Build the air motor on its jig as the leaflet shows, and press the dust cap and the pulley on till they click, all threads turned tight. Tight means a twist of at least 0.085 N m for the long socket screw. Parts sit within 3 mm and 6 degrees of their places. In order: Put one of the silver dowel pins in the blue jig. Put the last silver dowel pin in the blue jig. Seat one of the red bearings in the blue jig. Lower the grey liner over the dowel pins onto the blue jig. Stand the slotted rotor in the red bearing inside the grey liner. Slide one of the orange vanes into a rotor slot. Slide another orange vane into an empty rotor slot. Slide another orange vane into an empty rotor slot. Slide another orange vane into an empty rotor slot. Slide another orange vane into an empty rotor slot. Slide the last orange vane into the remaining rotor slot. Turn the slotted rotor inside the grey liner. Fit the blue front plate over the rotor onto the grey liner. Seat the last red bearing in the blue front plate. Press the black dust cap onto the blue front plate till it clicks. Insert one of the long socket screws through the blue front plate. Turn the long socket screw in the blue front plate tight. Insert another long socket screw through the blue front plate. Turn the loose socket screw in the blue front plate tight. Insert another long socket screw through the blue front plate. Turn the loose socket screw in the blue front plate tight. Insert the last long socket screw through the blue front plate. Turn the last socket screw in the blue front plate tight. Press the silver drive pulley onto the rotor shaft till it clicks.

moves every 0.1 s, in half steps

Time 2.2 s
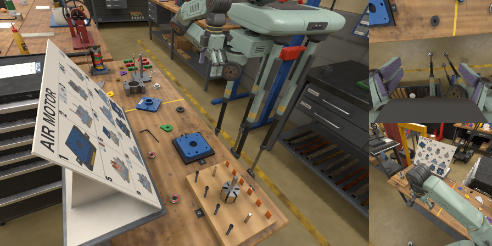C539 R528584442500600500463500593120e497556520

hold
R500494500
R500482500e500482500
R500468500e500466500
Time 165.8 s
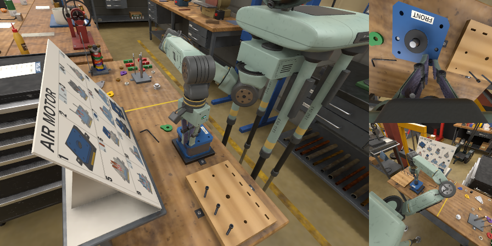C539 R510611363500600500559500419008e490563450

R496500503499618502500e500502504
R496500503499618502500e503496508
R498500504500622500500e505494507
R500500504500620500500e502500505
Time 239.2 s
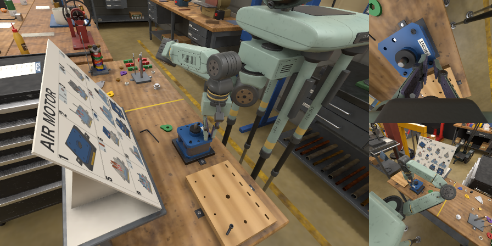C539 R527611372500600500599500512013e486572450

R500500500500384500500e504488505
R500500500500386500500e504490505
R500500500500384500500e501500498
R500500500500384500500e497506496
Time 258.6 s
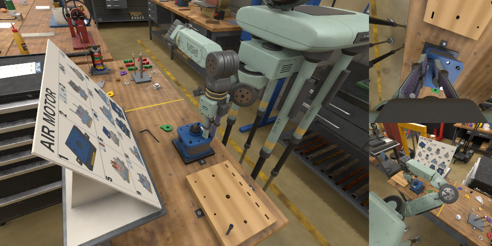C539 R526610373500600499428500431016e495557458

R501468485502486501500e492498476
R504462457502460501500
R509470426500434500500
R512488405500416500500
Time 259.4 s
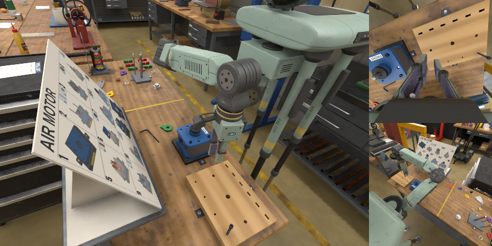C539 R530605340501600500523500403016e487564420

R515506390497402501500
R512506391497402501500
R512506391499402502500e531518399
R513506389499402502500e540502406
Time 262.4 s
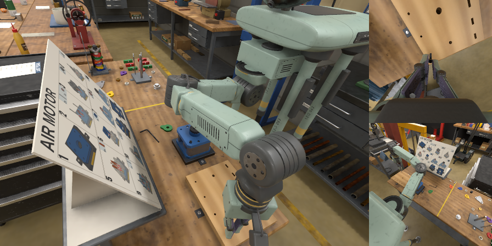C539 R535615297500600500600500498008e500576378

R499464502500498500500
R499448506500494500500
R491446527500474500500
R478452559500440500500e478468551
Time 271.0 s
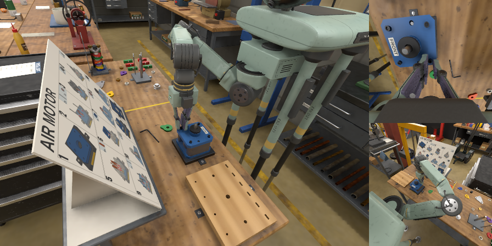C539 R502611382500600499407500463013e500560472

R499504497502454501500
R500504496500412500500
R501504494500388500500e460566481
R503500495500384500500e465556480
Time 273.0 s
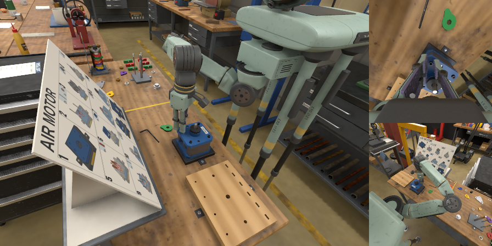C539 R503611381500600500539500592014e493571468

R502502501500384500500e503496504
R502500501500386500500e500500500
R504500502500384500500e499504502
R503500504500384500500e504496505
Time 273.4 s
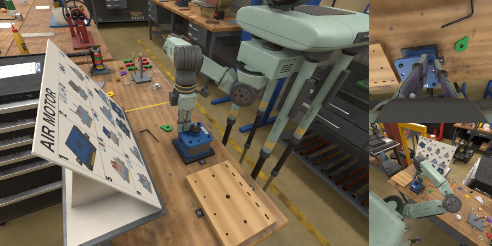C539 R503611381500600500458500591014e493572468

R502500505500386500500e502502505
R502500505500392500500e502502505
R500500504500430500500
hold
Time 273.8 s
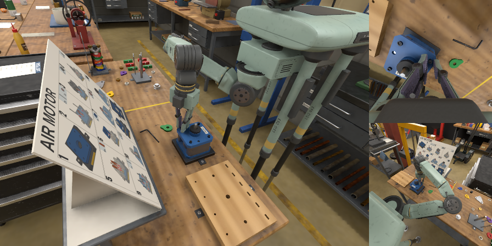C539 R503611382500600500413500550014e493572469

R500500500500496500500
hold
R501500498500502500493
R500500500500508500500
R500500500500520500500
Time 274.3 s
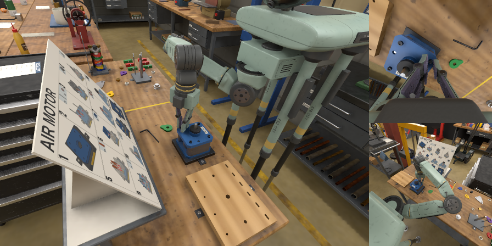C539 R503611382500600500414500551010e493572469

R503500499500558500500e519464508
R504500497500598500500
R503500495500618500497e525452504
R503500495500624500497e514470498
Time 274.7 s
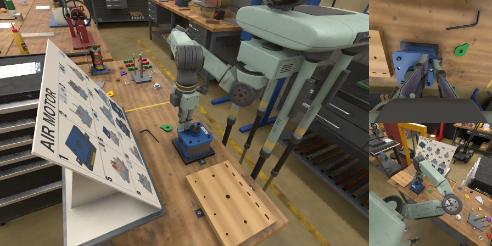C539 R504611381500600500459500591008e497563470

R501500494500622500500e503488495
R499500493500622500500e495500493
R499500493500622500500e491508491
R497500492500624500500e493506492
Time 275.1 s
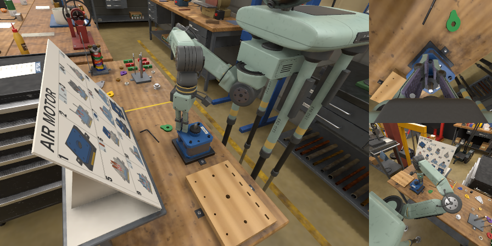C539 R504611380500600500544500590008e497562469

R497500494500622500500e494506495
R496500495499622502500e498500499
R494500495499624502500e496502498
R493500496500622500500e498502499
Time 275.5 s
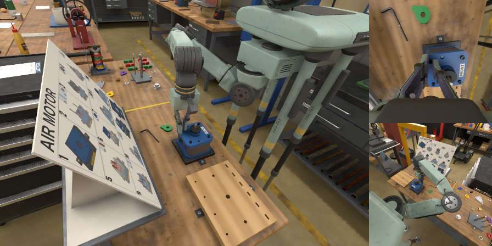C539 R503612379500600501597500523008e497563468

R493500496498624499500e504496502
R494500499499624502500e504496505
R493500501499622502500e500504504
R493500501499624502500e495512502
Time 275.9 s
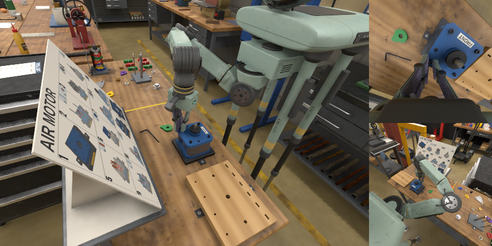C539 R502612380500600501580500439008e497562469

R495500502499624502500e502502505
R494500503499624502500e503500506
R495500504499622502500e501504507
R497500505499624502500e503500506
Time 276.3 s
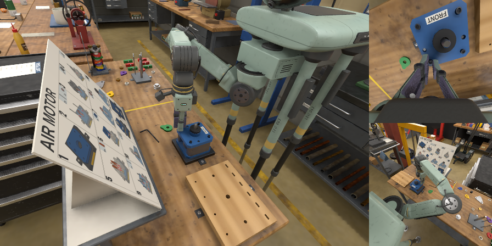C539 R501612381500600500503500400008e497563470

R500500504500624500500e507494508
R500500504500626500500e505498507
R502500505499624502500e514482507
R503500504499614502500
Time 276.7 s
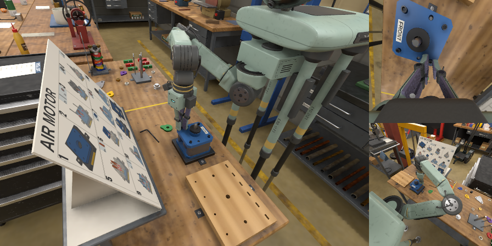C539 R502612382500600500424500435008e499562472

R501500503500574500500
R499500502500530500500
hold
R497500501502500501500
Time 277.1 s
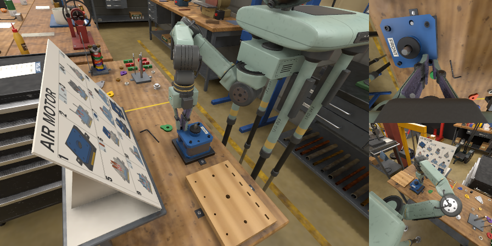C539 R502612382500600499407500463008e503556472

hold
hold
R497498501500498500505
R498498499500492500500
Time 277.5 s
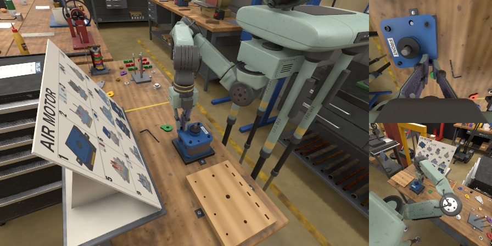C539 R502612382500600500407500464009e502556472

R499498497499454502500e480530496
R500502496499410502500
R501502494500388500500
R501502494500386500500e461564480
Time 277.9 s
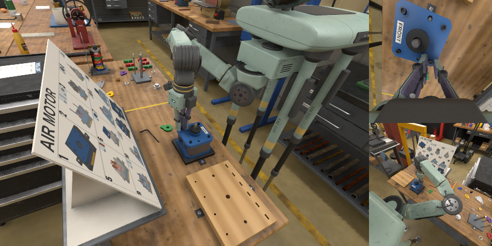C539 R502612381500600500438500421013e497565470

R505500496502386501500e469552482
R503500499502386501500e486522488
R503500499500386500500e499498497
R500500500500388500500e500500500
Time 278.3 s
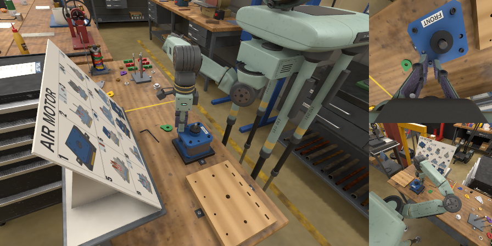C539 R502611380500600500515500401013e493571468

R500500500500384500500e498504499
R500500500500386500500e502496501
R500500500500386500500e500500500
R500500500500384500500e500500500
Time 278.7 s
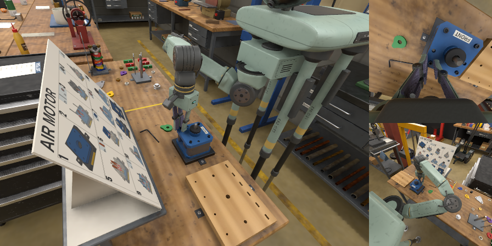C539 R502611381500600500583500444013e493571468

R500500500500384500500e502496501
R500500500500384500500e500500500
R502500501500386500500e498504499
R500500500500384500500e502496501
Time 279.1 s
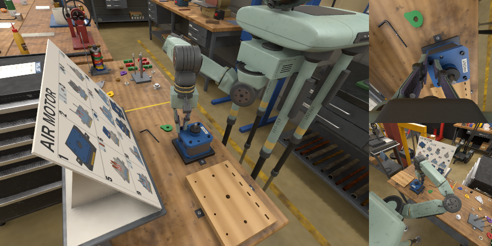C539 R503612380500600500597500524013e493572468

R500500500500386500500e500500500
R500500500500384500500e500502500
R500500500500386500500e504494502
R500500500500384500500e500500500
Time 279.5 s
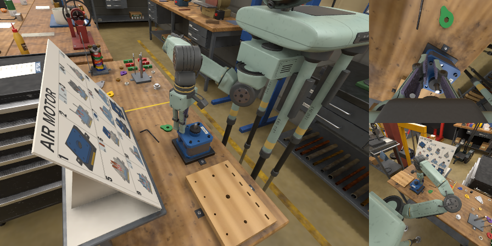C539 R502612380500600500548500588013e493571468

R502500501500386500500e498504499
R502500501500384500500e502496501
R503500504500386500500e502498501
R504500505500384500500e499506502
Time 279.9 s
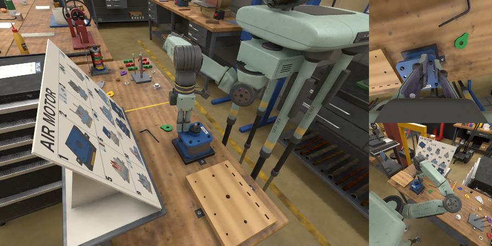C539 R503611381500600500467500594013e493571468

R502500505500386500500e504498505
R500500504500394500500e499506502
R500498504500432500500
R500500500500474500500
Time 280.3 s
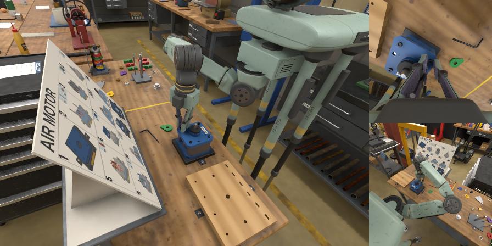C539 R503611382500600500414500552013e493573469

R500500500
hold
hold
hold
R500500500500508500493
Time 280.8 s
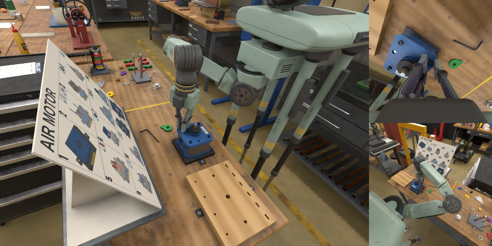C539 R503611382500600500413500550013e492573469

R500500500500520500500
R504500497500558500500
R504500497500598500500e530442511
R503500495500618500500
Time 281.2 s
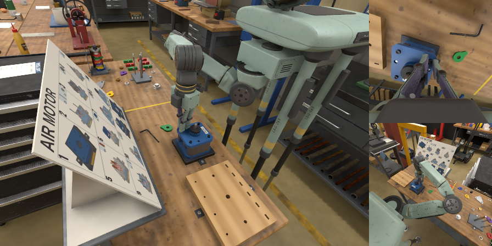C539 R504611381500600500439500579009e496567470

R503500495500624500496e520460501
R501500494500624500500e500494496
R499500493500622500500e490510493
R499500493500622500500e495504493
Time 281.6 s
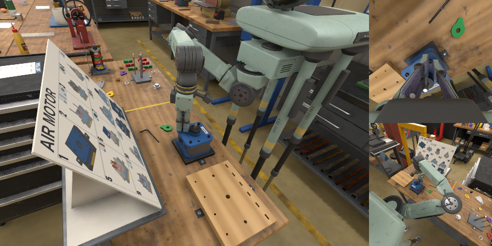C539 R504611380500600500522500597008e497563470

R497500492500624500500e495502493
R497500494499622502500e497500496
R494500495499624502500e496504495
R494500495500626500500e499498497
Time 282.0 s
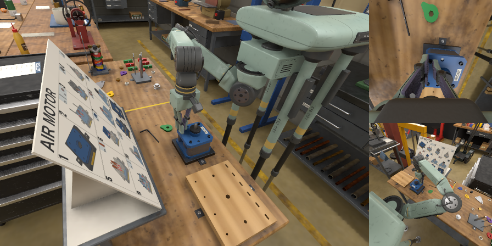C539 R503612380500600500590500543008e497563469

R493500496500622500500e498502499
R492500498499624502500e499502502
R494500499499622502504e497506501
R493500501499624502500e500502504
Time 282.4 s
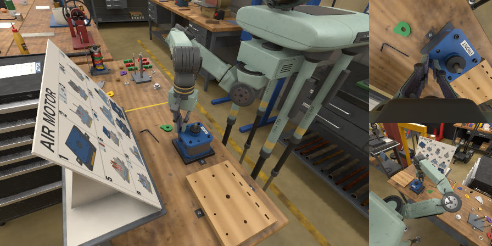C539 R502612379500600501590500457008e497563468

R493500501499622502500e504496505
R494500503499622502500e503500506
R495500504498624499500e503504506
R495500504500626500500e507494508
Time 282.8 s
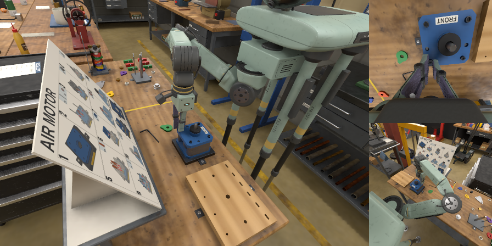C539 R501612380500600500524500403008e497563470

R497500505500622500500e505496507
R500500504499624502500e502502505
R500500504499624502500e511488508
R503500504500624500500e514482507
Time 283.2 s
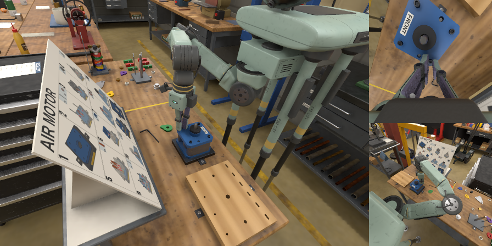C539 R502612381500600500440500420008e499562471

R503500504500616500500e517478507
R501500503500572500500
R499500502500528500500
hold
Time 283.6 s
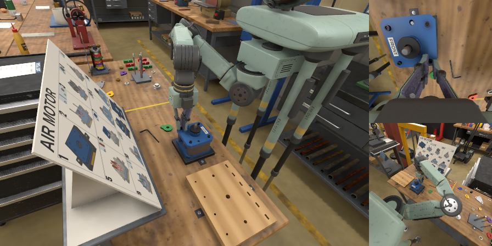C539 R502612382500600500407500463008e501558472

hold
R498500499502500501510
R498498499502492501505
R497498496500452500500
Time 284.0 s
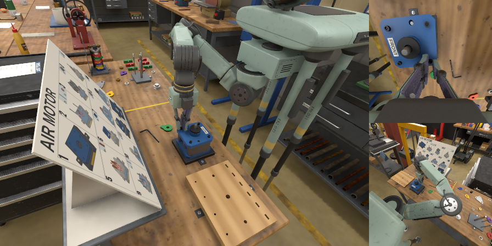C539 R502612382500600500408500462010e501558472

R498500495500410500500e464554488
R501500494499390502500
R504500493500386500500
R505500496500384500500e480534487
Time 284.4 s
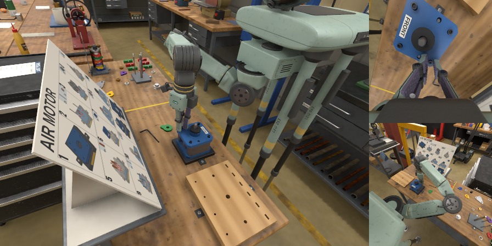C539 R502611381500600500455500411014e494569469

R503500499500384500500e489520494
R502500501500384500500e496508498
R500500500500384500500e498504499
R500502500500386500500e500500500
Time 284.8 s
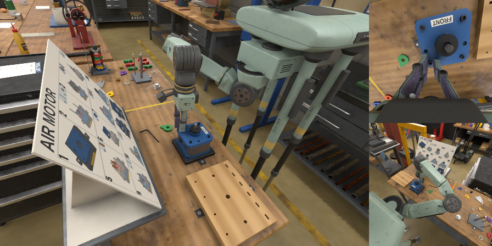C539 R502611381500600500536500407013e493572468

R500500500500386500500e500500500
R500500500500384500500e501498498
R500500500500384500500e501498498
R500500500500384500500e500500500
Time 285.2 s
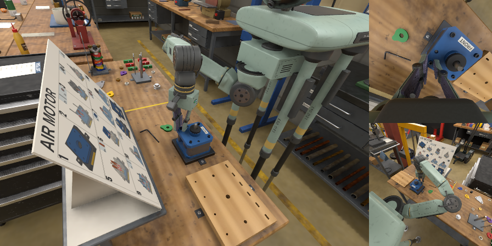C539 R502612380500600500593500462013e493571468

R500500500500384500500e500500500
R500500500500386500500e500500500
R500500500500384500500e502498501
R500500500500384500500e502498501
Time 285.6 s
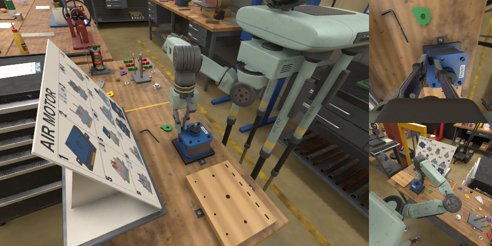C539 R502612380500600500590500543013e493571468

R500500500500384500500e500500500
R500500500500386500500e500498500
R500500500500386500500e500498500
R502500501500386500500e500500500
